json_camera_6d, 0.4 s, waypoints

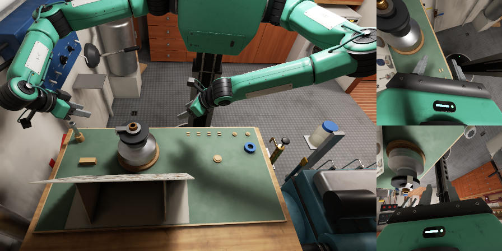R -375 -52 734, 37 15 92, -76 -52 39, 38. L -14 -57 824, -61 25 75, 45 -67 59, 59. Base. Camera 1685, 6 -65 -76
{"right": {"position": [-0.375, -0.052, 0.734], "rotation": [-0.533, 0.842, 0.083, -0.760, -0.519, 0.391], "gripper": 0.038}, "left": {"position": [-0.014, -0.057, 0.824], "rotation": [-0.648, -0.701, -0.298, 0.449, -0.668, 0.593], "gripper": 0.059}, "base": [0.000, 0.000, 0.000]}

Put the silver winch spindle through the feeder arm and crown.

{"right": {"position": [-0.478, -0.031, 0.802], "rotation": [-0.384, 0.923, 0.026, -0.891, -0.378, 0.251], "gripper": 0.038}, "left": {"position": [-0.014, -0.058, 0.824], "rotation": [-0.648, -0.701, -0.298, 0.449, -0.668, 0.593], "gripper": 0.059}, "base": [0.000, 0.000, 0.000]}
